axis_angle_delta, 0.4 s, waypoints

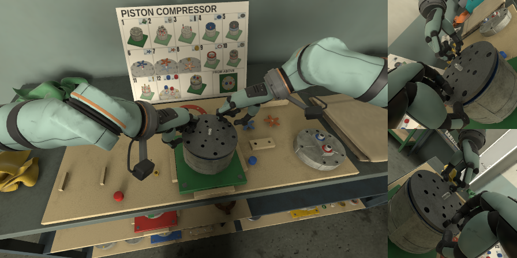R 485 -95 133, -1 25 -97, -2 97 25, 5, tips 16 28 90, 14 56 92, 5 36 63. L 444 15 134, 14 -16 -98, -64 74 -21, 7, tips 16 -27 90, 14 -56 92, 5 -36 62. Base. Head -1 37. Camera 208 -2 459, 63 -1 -78, -2 -100 0

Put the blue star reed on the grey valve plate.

right position: 3.8 -3.5 0.0; rotation: -0.48 0.05 -0.88 10.9; gripper: 2.1; thumb: -0.2 -1.2 0.2; index: -0.1 0.7 0.0; middle: 0.0 -0.1 0.0
left position: -0.6 4.4 3.7; rotation: 0.52 0.38 -0.77 8.4; gripper: 0.9; thumb: -0.2 0.2 0.0; index: 0.0 0.0 0.0; middle: 0.0 0.0 0.0
base: 0.0 0.0 0.0
